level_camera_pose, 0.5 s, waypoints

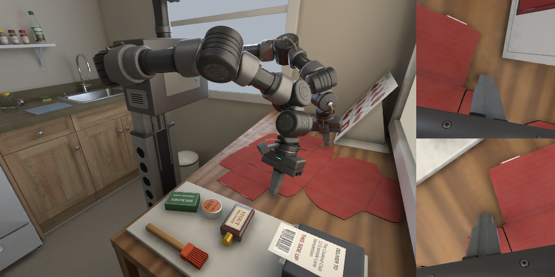R 178 413 507, -23 96 -15, -58 -1 81, 0. L 491 412 802, 30 95 11, 77 -17 -61, 0. Base. Camera 431, -2 42 91, 100 5 0
R545603377477596485442499581000 L623603450530595511577483439000 B500500500

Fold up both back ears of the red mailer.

R545605377477596484442500581000 L622605450530595511577483438000 B500500499
